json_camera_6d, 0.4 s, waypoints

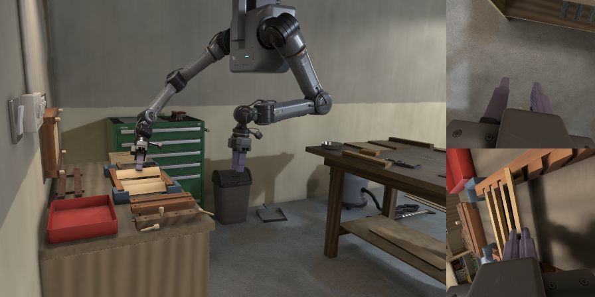R -374 92 1492, 4 82 -57, -30 56 78, 5. L 57 75 1313, -10 99 12, -39 -15 91, 35. Base. Camera 458, 2 -98 -20
{"right": {"position": [-0.374, 0.092, 1.492], "rotation": [-0.954, -0.137, -0.267, -0.297, 0.556, 0.776], "gripper": 0.005}, "left": {"position": [0.057, 0.075, 1.313], "rotation": [-0.916, -0.042, -0.398, -0.388, -0.152, 0.909], "gripper": 0.035}, "base": [0.000, 0.000, 0.000]}

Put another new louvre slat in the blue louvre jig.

{"right": {"position": [-0.364, 0.121, 1.474], "rotation": [-0.954, -0.137, -0.267, -0.297, 0.556, 0.776], "gripper": 0.000}, "left": {"position": [0.057, 0.075, 1.313], "rotation": [-0.916, -0.042, -0.398, -0.388, -0.152, 0.909], "gripper": 0.035}, "base": [0.000, 0.000, 0.000]}
